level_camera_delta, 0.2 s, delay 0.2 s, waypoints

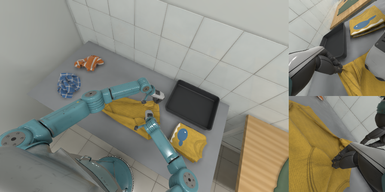R 85 885 293, 0 100 0, 7 0 100, 0, tips 15 45 125, 22 51 126, 6 44 124. L 147 820 401, 0 100 1, -100 0 -6, 0, tips 12 -41 125, 22 -48 125, 4 -49 125. Base. Camera 1692, 6 88 47, 100 -7 0

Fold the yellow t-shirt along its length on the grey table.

R501501502494503501531t500478499i498519499m499523501 L500500500500501500500t508460478i496525486m501512493 B500500500
